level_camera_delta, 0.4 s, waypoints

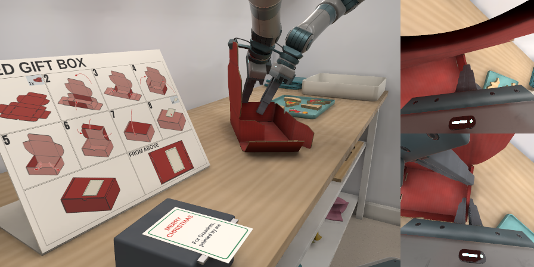R 206 270 1178, -45 90 -1, -3 0 100, 9. L 151 229 1169, -14 85 51, 4 -51 86, 0. Base. Camera 315, 0 29 96, 100 0 0

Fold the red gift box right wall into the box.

R501522499499501499492 L502520499498500499501 B500500500
